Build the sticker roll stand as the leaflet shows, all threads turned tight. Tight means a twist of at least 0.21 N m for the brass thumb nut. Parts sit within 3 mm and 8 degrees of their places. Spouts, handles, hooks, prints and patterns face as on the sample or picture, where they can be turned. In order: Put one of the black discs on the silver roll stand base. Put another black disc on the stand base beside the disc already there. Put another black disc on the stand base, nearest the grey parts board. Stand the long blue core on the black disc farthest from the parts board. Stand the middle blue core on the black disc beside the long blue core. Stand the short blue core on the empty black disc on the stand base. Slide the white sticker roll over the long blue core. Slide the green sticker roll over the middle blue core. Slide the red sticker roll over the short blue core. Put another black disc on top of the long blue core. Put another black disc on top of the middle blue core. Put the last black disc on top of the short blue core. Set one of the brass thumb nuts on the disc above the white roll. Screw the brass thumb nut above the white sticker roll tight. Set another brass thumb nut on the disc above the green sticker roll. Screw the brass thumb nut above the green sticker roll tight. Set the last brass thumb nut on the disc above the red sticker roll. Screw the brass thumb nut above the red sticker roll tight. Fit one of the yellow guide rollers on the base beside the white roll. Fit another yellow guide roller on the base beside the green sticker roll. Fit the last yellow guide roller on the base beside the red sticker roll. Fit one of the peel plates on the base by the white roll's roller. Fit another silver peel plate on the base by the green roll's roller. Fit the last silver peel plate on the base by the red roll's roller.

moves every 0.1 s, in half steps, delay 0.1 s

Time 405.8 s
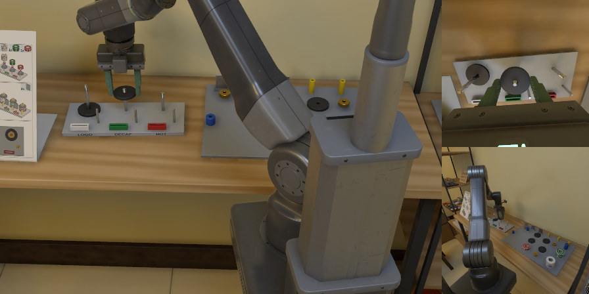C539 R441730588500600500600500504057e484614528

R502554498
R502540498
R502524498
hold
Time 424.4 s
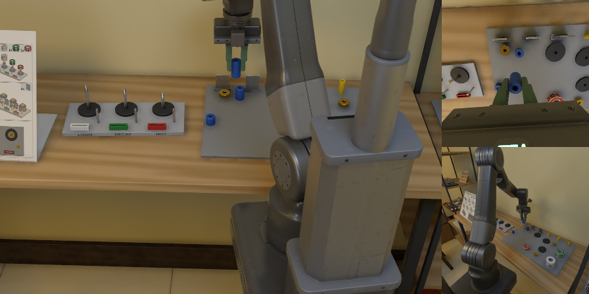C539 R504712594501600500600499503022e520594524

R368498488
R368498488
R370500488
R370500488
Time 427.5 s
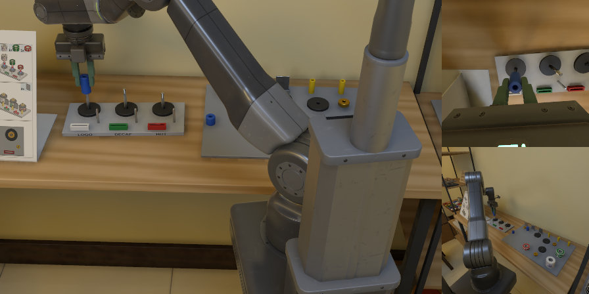C539 R418723587500600500600500504022e474622526

R502556500
R502542498
R502526498
R502510498
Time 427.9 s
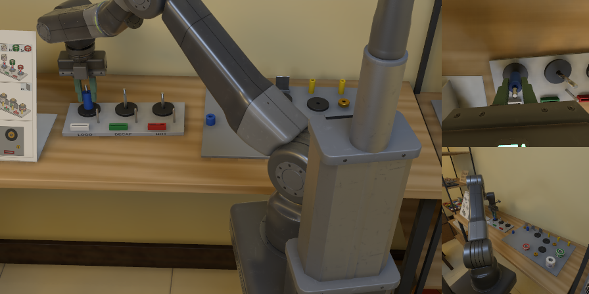C539 R418732587500600500600500504022e472626528

hold
hold
R502504498500500500518
hold
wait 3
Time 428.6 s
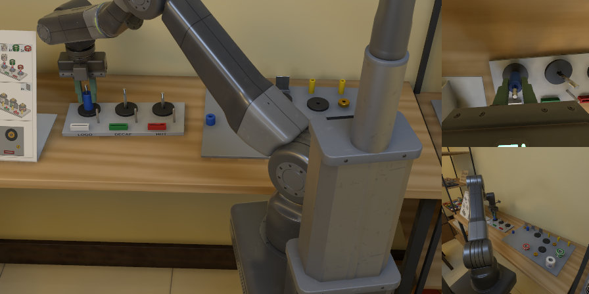C539 R418733587500600500600500504030e471627528

hold
R504492498
R502488498
R502474500
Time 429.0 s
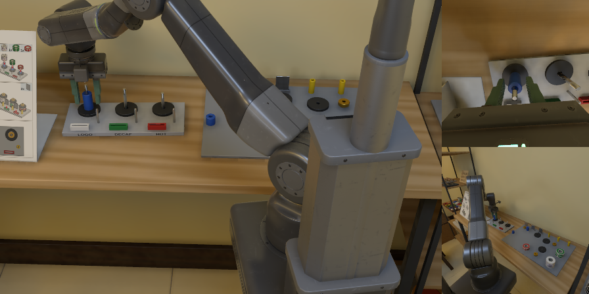C539 R418733587500600500600500504040e472626528

R502452498
R508436498500502500500
R516434501500504500500
R540446506500510500500
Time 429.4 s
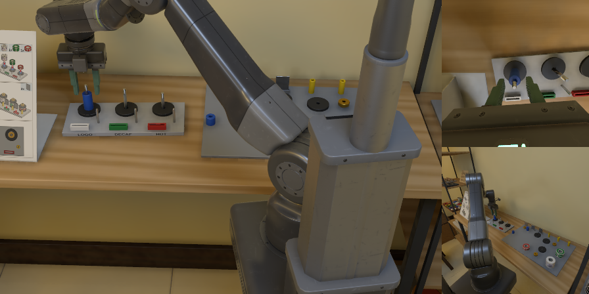C539 R419723587500600500600500503040e475621526

R573464512500520500500
R603478516500528500500
R619488519500536500500
R623494521500540500500
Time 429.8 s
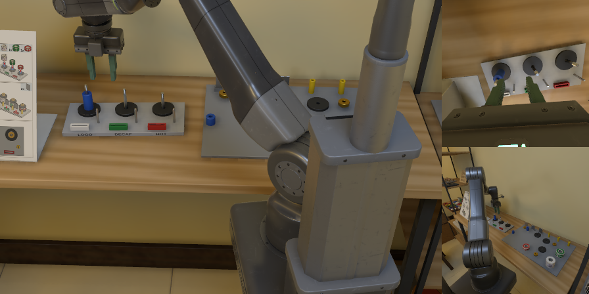C539 R435716590500600500599500487040e487611526

R625498521500544500500
R625498519500546500500
R625498519500548500500
R625498519500548498500
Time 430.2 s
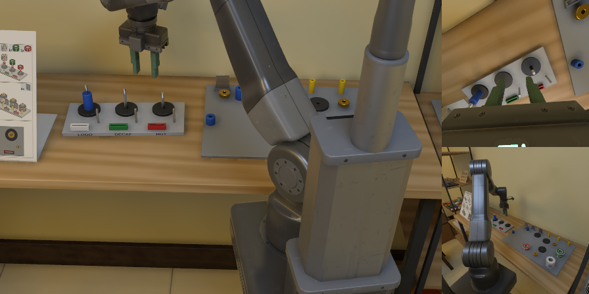C539 R461716595499600500590501456040e500604528

R625498521500548498500
R625498521500546500500
R625500521500542500500
R623506519500538498500
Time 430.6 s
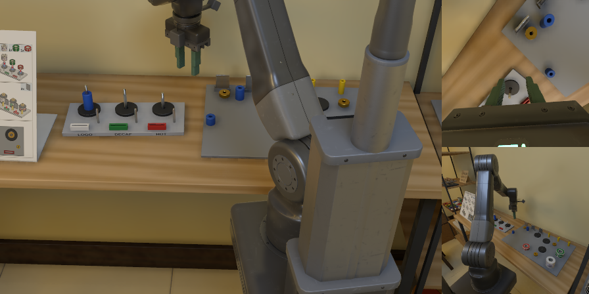C539 R488716600499600500569501428040e512600530

R621516519500534498500
R603530516500526500500
R575542512500514500500
R542540506500506498500
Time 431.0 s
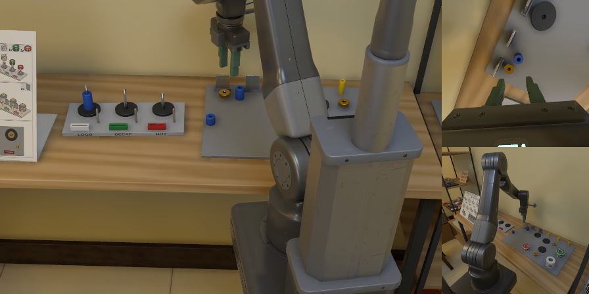C539 R511721604499600500551500414040e521601536

R518526501
R504512498
R500502498500500500500
hold
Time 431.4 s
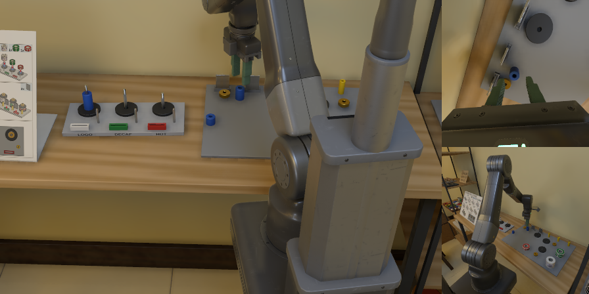C539 R515726604500600500550500413040e521603538

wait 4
R498500498
hold
hold
hold
